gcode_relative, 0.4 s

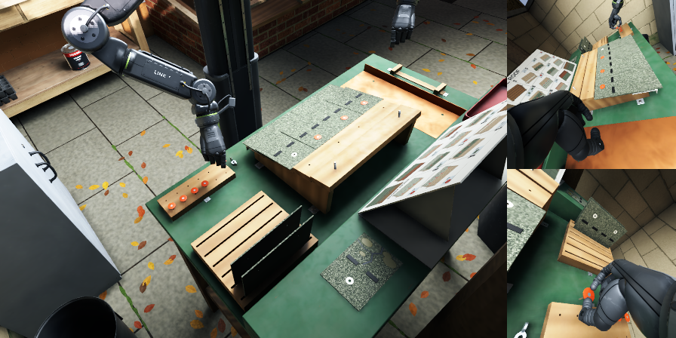R 322 -362 915, 1 -1 -100, 89 -45 2, 8, tips 15 24 91, 15 52 92, 5 37 56, -8 34 50, -18 33 45. L 388 302 1020, 0 0 -100, -51 86 0, 7, tips 15 -25 91, 15 -54 92, 5 -37 62, -8 -33 55, -18 -32 50. Base. Camera 899 -661 1625, -53 37 -76, 64 76 -8

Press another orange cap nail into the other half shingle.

T1 G91 G1 X34.3 Y51.8 Z19.3 A-1.7 B-2.7 C15.2 S0.0
T1 M100 (middle) 0.0 1.0 -0.9
T1 M100 (ring) 0.1 0.9 -0.9
T1 M100 (little) -0.3 1.0 0.2
T2 G91 G1 X0.0 Y0.0 Z0.0 A0.0 B0.0 C0.0 S7.3
